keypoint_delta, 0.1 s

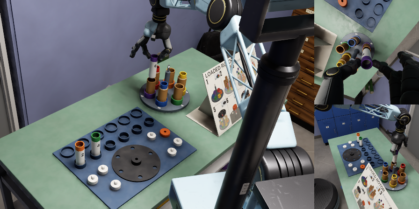R 81 898 1480, -1 100 0, -96 -1 26, 27, tips 0 -26 175, 30 95 176, 0 24 178, -30 105 172. Camera 2007, 6 62 78, 99 -10 0

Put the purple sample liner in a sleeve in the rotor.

R499510499487501504515501496t500512496i500500500m500479492r500503498
